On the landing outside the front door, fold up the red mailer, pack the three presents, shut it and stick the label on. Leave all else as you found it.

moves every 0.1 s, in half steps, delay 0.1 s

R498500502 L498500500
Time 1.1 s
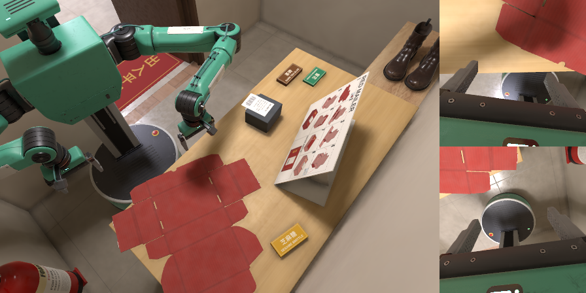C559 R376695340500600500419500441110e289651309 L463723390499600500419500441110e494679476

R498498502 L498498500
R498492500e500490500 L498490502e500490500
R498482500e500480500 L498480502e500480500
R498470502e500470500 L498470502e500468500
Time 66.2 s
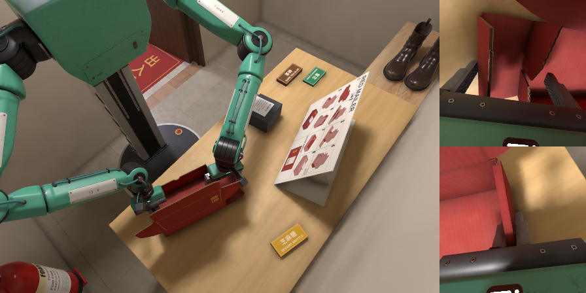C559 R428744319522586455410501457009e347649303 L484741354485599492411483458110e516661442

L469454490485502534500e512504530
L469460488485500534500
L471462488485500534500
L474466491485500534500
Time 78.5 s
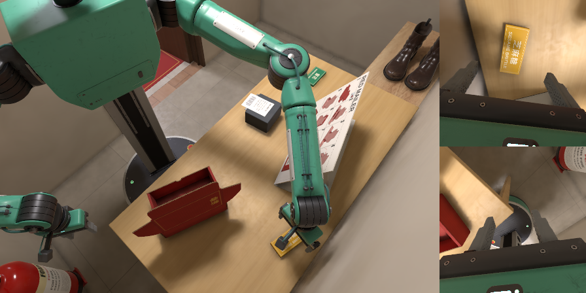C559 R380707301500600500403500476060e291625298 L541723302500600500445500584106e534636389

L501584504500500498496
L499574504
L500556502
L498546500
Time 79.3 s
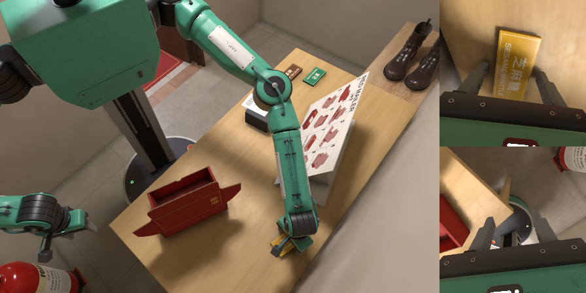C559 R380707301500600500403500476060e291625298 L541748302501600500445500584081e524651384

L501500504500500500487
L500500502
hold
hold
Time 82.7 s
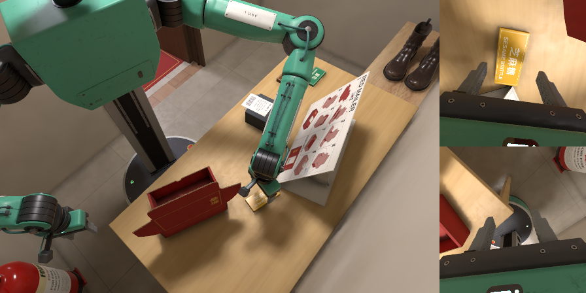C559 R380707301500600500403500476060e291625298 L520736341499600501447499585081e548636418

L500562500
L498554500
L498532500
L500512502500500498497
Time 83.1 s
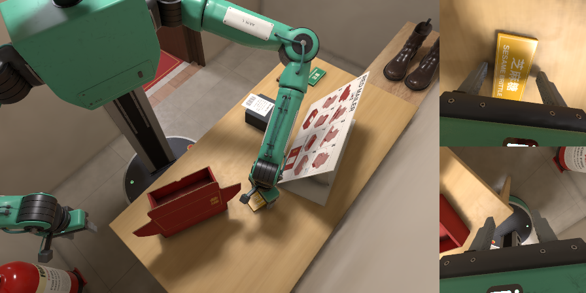C559 R380707301500600500403500476060e291625298 L520748341499600500447500585081e546642414

hold
L498500502500500500486
hold
hold
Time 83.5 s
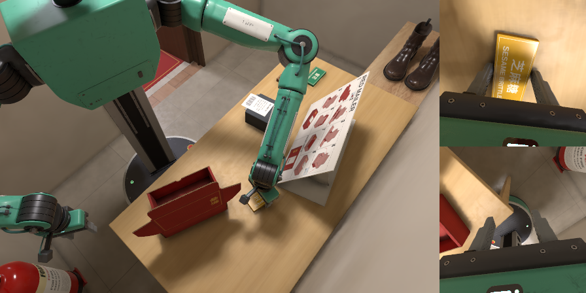C559 R380707301500600500403500476060e291625298 L520748341500600500447500585064e545643414

L500500502500500500485
hold
hold
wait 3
L500456502
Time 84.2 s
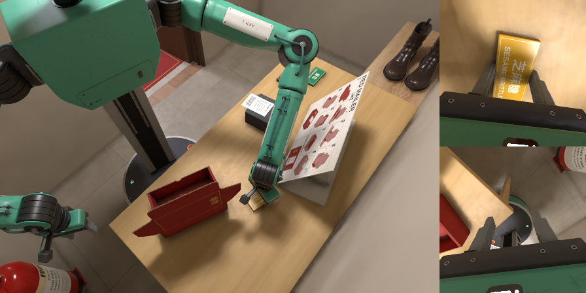C559 R380707301500600500403500476060e291625298 L520748341500600500447500585054e545643414

L499410504
L494386509498502500500e520440527
L482394522500504500500e519442531
L464422544500504500500e516458536
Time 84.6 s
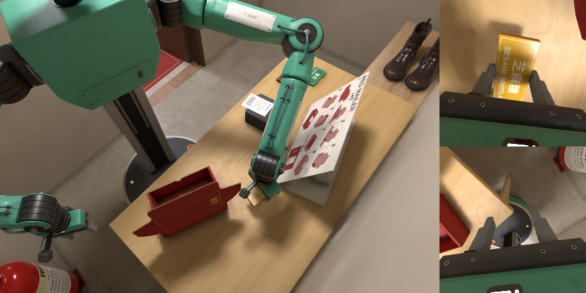C559 R380707301500600500403500476060e291625298 L519731342500600499447500585054e549632420

L444452567500504500500e513478542
L431478582500504500500e511488543
L423494579500506500500
L409502556502506500500
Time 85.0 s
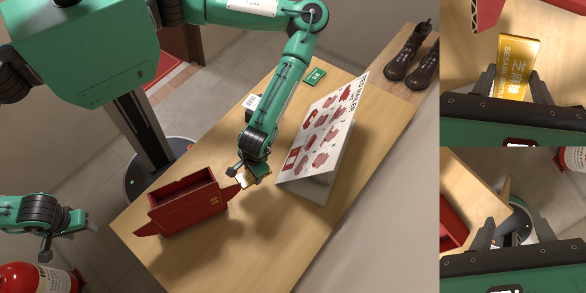C559 R380707301500600500403500476060e291625298 L509721353500600499449501586054e552629427

L399504525502506500500
L397504487500506500500
L398504462500506502500e467522403
L399504447500506502500e459520392
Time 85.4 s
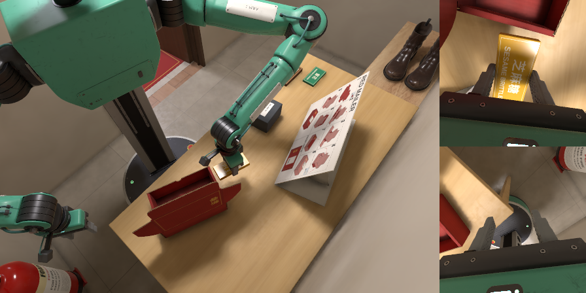C559 R380707301500600500403500476060e291625298 L490722359501600500453501588054e550632421

L400502443500506500500e453518393
L402502443500506500500e446520397
L403502445e441518402
L403504445498504500500
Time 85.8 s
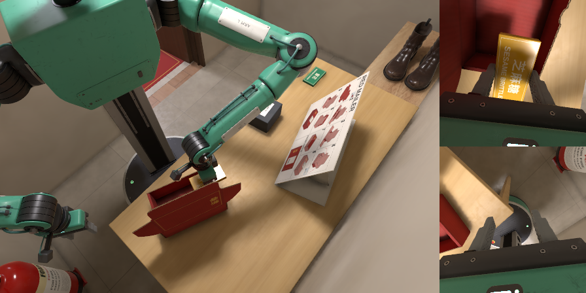C559 R380707301500600500403500476060e291625298 L469722348500600501457500590054e540636398

L409502447498504500500
L442500467
hold
L500500502
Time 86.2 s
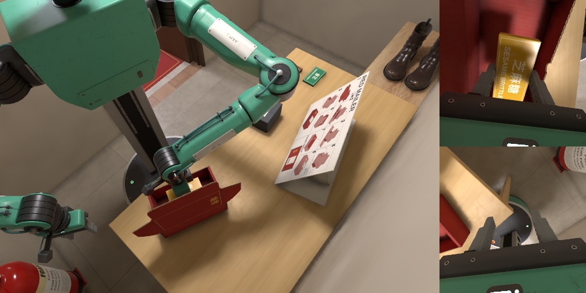C559 R380707300500600500403500476060e291625298 L451723337500600500459500591054e527640382

hold
L500502502500502500500
hold
L500520500500500500500
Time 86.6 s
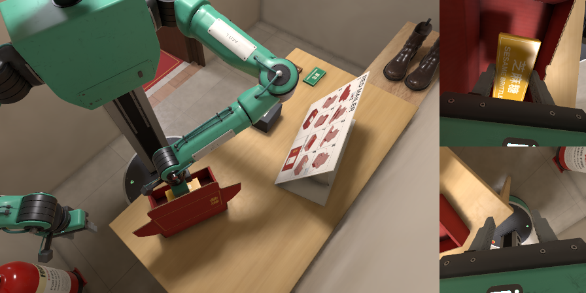C559 R380707301500600500403500476060e291625298 L452723337500600500460500592054e527640382

L502552498500498500500
L502578498
L502586500
L500576502e484538499
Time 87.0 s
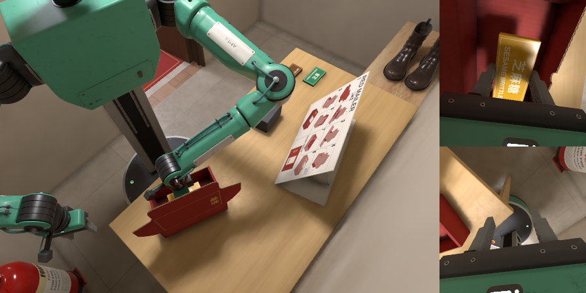C559 R380707301500600500403500476060e291625298 L452732337500600501459499591054e526646382

L500562502
L500546500
L500534502
L500520502
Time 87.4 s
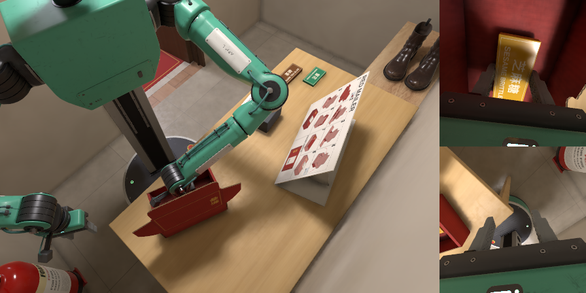C559 R380707301500600500403500476060e291625298 L452746336500600500459500591054e522654383

hold
L500504502
hold
hold
L500504502498500500510
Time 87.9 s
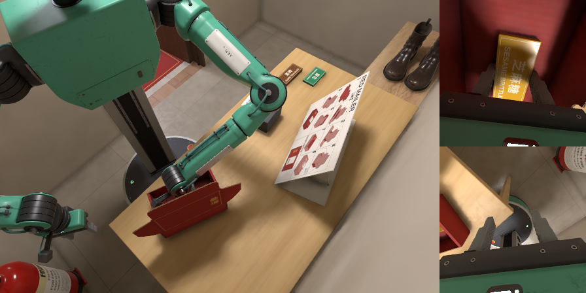C559 R380707301500600500403500476060e291625298 L452747336500600500459500591054e522654383

L500502502500500500514
L500498502
L500490500
L500464502
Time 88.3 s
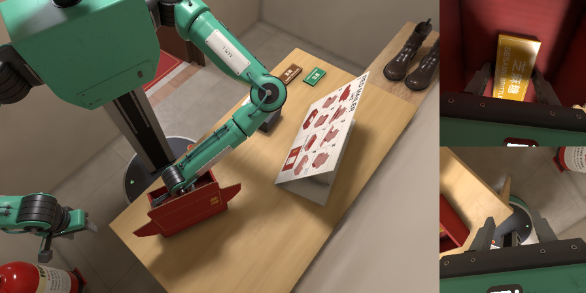C559 R380707301500600500403500476060e291625298 L452747336500600500459500591068e522654383

L501436504
L501418504e520450498
L498416502e518448496
L498418502e516450497
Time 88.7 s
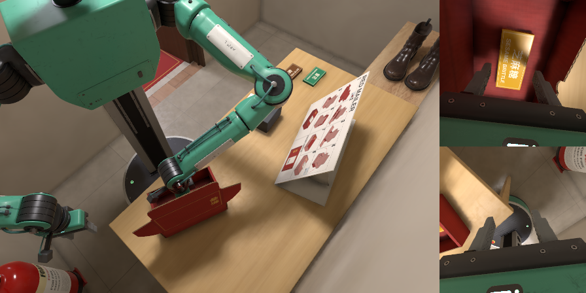C559 R380707301500600500403500476060e291625298 L452731336500600500459500591068e526645382

L501424504500500500500
L500452502
L498482502
hold
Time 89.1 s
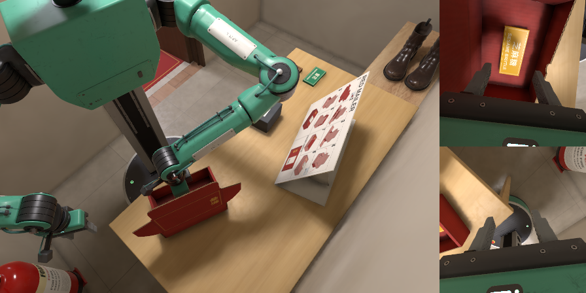C559 R380707301500600500403500476060e291625298 L452721337500600500459500591068e528639382

L500502502
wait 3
L500502502
hold
hold
L526502537500496500503
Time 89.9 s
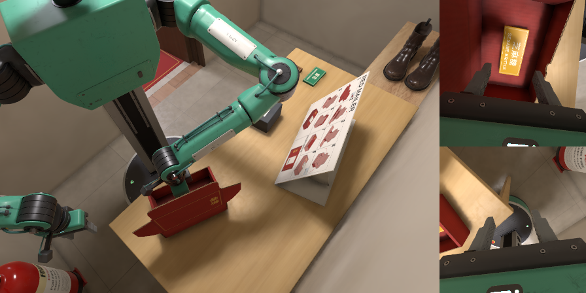C559 R380707301500600500403500476060e291625298 L452721337500600500459500591068e528639382

L552502573500494500505
L566502592498494500500
L564502593500494500500e559484588
L564502591500494500500
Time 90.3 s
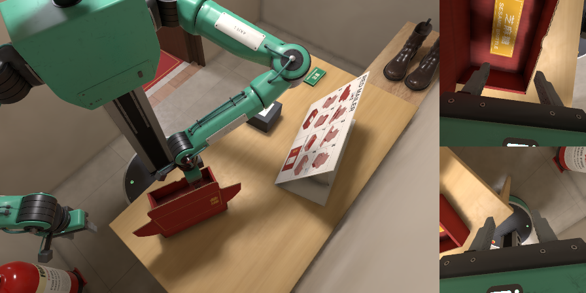C559 R380707301500600500403500476060e291625298 L464721353500600500455500589073e539638398

L563500587500494500505
L564502591502492500500
L564502591502492500500
L563502589500494500500
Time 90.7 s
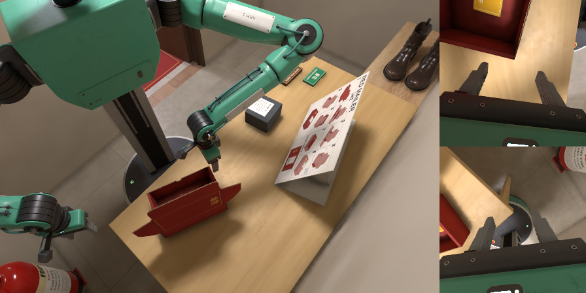C559 R380707301500600500403500476060e291625298 L476721369500600500451500587078e547635415

L561502589500494500505e525476619
L562502591502494498500
L563502589500492498500
L563502589500492500500
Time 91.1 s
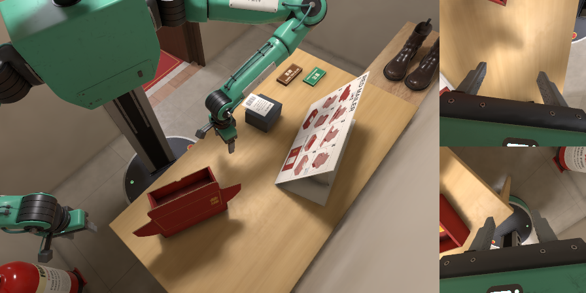C559 R380707301500600500403500476060e291625298 L491721389500600499447500585083e553630447

L562502591502494500505
L561502589502494500500
L561502589500494500500
L563502589500492500500
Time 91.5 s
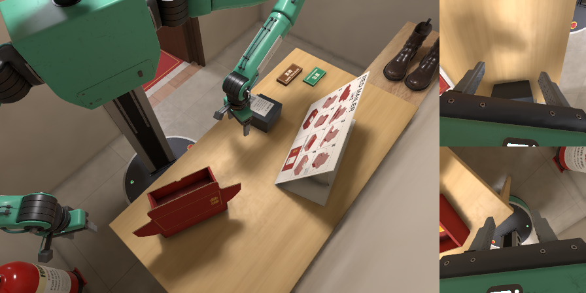C559 R380707301500600500403500476060e291625298 L502721406500600500443500582088e551627470

L564502591502492500504
L564502591502494500500
L561502589500494498503e426478615
L561500589500492498500e422480606
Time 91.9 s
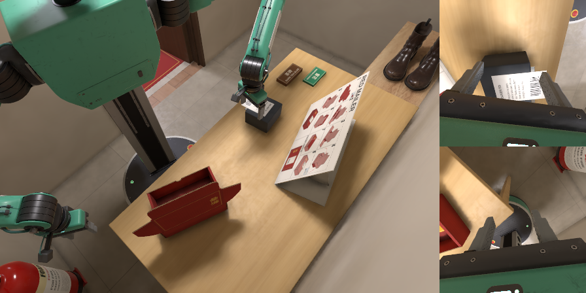C559 R380707301500600500403500476060e291625298 L516721424499600500439500579095e540621498

L561500589500492500500e421484594
L561502589500494500500e423482581
L563502589500494500505e428484566
L563502589502494500500e436482556
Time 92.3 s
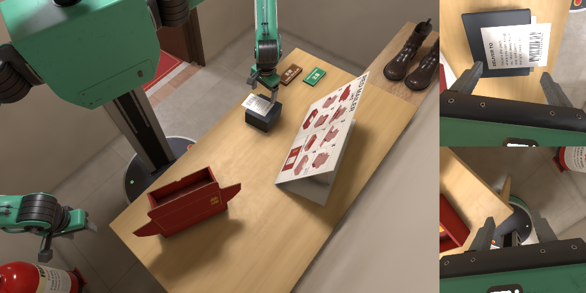C559 R380707301500600500403500476060e291625298 L530721445499600499435500576100e520617522

L561502589502492500500e442486545
L561500589500492500500e447486538
L561502589500494500505e454484532
L563500587500494498500e460490525
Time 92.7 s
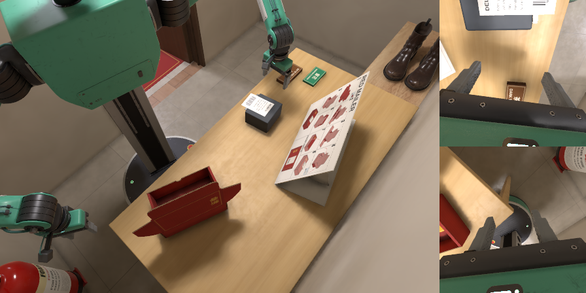C559 R380707301500600500403500476060e291625298 L542721461499600500431500573105e511614529

L563502587500492498500e471492516
L563502587500492500500e475492515
L561502589500494500505e482498510
L561500589502494500500e484504510
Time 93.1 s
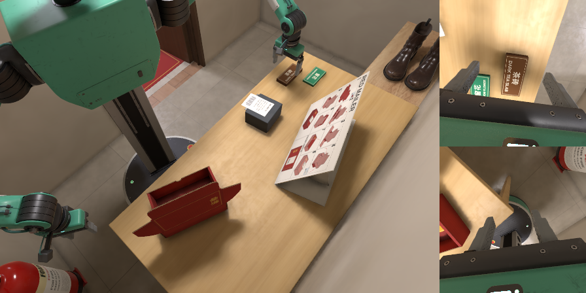C559 R380707301500600500403500476060e291625298 L555721479499600499428500569110e504612533

L558500584502494500500
L537500551
L514502520500498498500
hold
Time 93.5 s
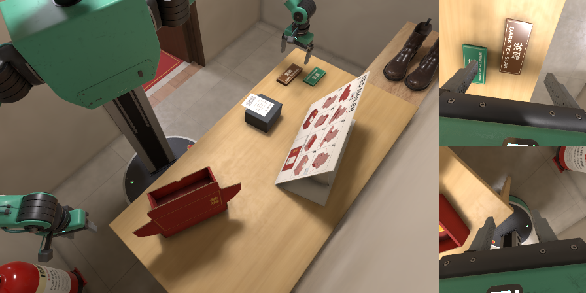C559 R380707301500600500403500476060e291625298 L565721493499600500426500567110e502613534

hold
hold
hold
L498502498
hold
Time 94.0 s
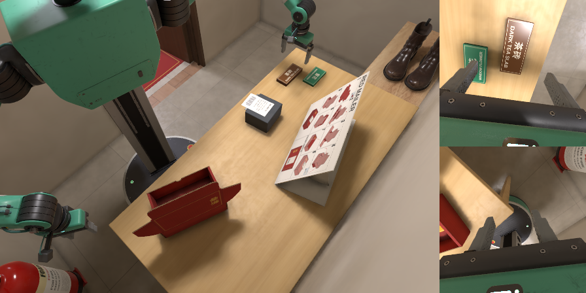C559 R380707301500600500403500476060e291625298 L565721493500600500426500567110e502613534

hold
L498500500
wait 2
L496536499500500500487
L495572497500502500475
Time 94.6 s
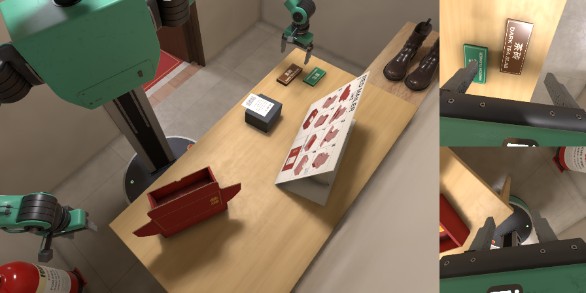C559 R380707301500600500403500476060e291625298 L565721492500600500426500567110e503613534

L495590495e542526477
L495586497500502500494e542526475
L495570497e540520475
L496554499
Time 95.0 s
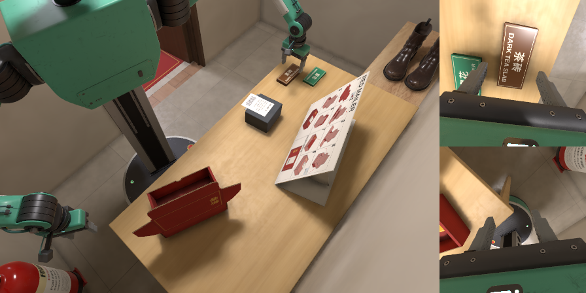C559 R380707301500600500403500476060e291625298 L564739492500600500427500568081e512618528

L498546498e533504473
L498542500e540498467
L498526500e530496475
L498510500500500500497
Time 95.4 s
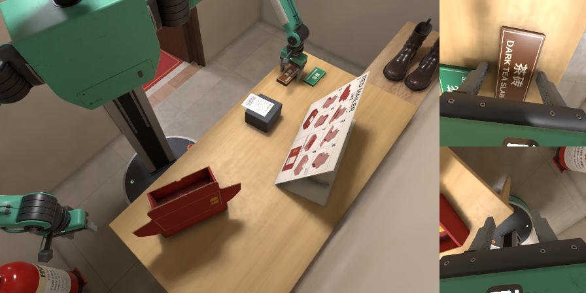C559 R380707301500600500403500476060e291625298 L564747491500600500427500568081e518619524

hold
L498500502500500500485
hold
hold
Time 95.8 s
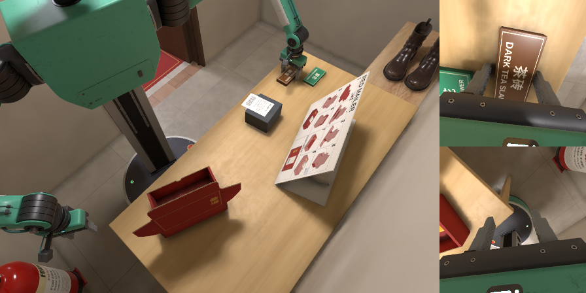C559 R380707301500600500403500476060e291625298 L564748492500600500427500568063e519618523

L500502500500500500485
hold
hold
hold
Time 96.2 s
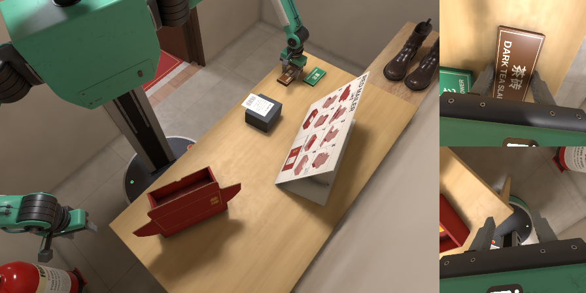C559 R380707301500600500403500476060e291625298 L564748492500600500427500568057e520618522

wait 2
L498456500
L496410499
L488388492500502498500
L479398478500504500500e439470539
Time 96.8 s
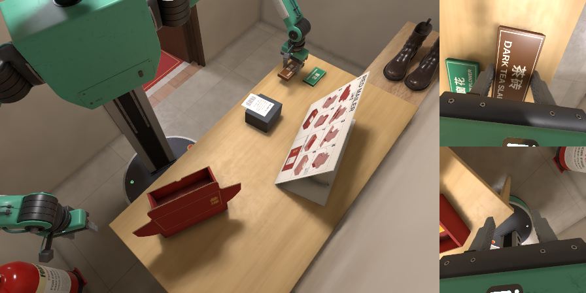C559 R380707301500600500403500476060e291625298 L563734491500600500427500568057e511613529

L464426452500506500500
L448458427500506500500
L437482413500506500500e511494492
L434496408500506502500e522506487
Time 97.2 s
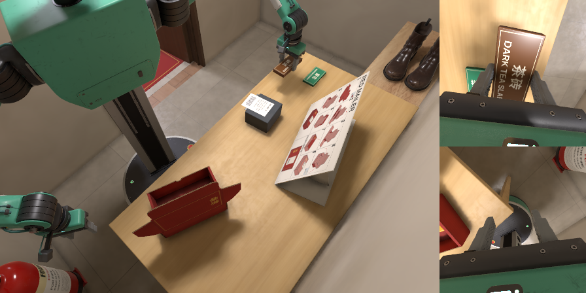C559 R380707301500600500403500476060e291625298 L555723480501600500429500571057e506610532

L432500408500508500500e529512482
L432500410498508500500e532514479
L432500410498506500500e539514473
L434502409498506500500e550518463
